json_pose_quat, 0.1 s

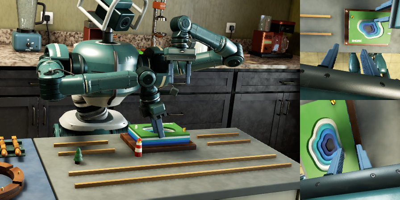R 415 81 63, 0 32 -95, 100 0 0, 31. L 304 199 222, 23 -2 -97, -20 -98 -2, 50. Base. Camera 1707 -528 537, -89 39 -25, 38 92 8
{"right": {"position": [0.415, 0.081, 0.063], "rotation": [0.117, -0.698, -0.698, -0.114], "gripper": 0.031}, "left": {"position": [0.304, 0.199, 0.222], "rotation": [0.001, 0.988, -0.099, 0.117], "gripper": 0.050}, "base": [0.000, 0.000, 0.000]}

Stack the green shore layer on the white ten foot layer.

{"right": {"position": [0.414, 0.082, 0.063], "rotation": [0.117, -0.698, -0.697, -0.115], "gripper": 0.035}}
